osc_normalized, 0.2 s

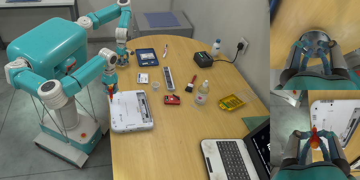R 470 -75 876, 2 0 -100, 98 -18 2, 17, tips 0 -16 121, 14 0 122, 0 14 122, -16 0 122. L 332 292 775, 0 0 -100, 58 -82 0, 22, tips 0 17 123, 17 0 123, 0 -18 124, -17 0 123. Base. Camera 921 -764 1674, -30 65 -69, 90 44 3

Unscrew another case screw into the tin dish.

[0.000, 0.000, 0.000, -0.004, -0.013, 0.693, 0.97, 0.000, 0.000, 0.000, 0.000, 0.000, 0.000, 0.000, 0.000, 0.000, 0.000, 0.000, 0.000, 0.000, 0.000, 0.000, 0.000, 0.000, 0.000, 0.66, 0.000, 0.000, 0.000, 0.000, 0.000, 0.000, 0.000, 0.000, 0.000, 0.000, 0.000, 0.000, 0.000, 0.000, 0.000]
